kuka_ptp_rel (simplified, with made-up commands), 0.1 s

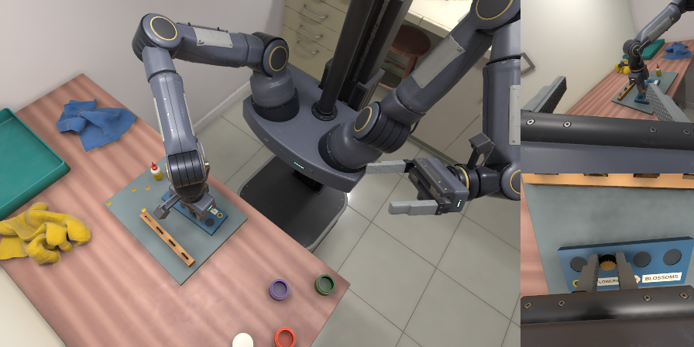R joints 7 60 46 86 117 -71 53, 516 -41 43, 4 0 -100, 11 -99 0, 23. L joints 27 -18 -27 124 63 88 32, 313 292 349, 70 -72 -7, -67 -61 -44, 110. Torso joints 483. Base. Camera 681 280 841, -41 -30 -86, -66 75 5

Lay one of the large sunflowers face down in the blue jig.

R: PTP_REL {A1 0.00, A2 0.05, A3 -0.02, A4 -0.05, A5 0.00, A6 -0.01, A7 -0.04}
R: GRIP(38.0)
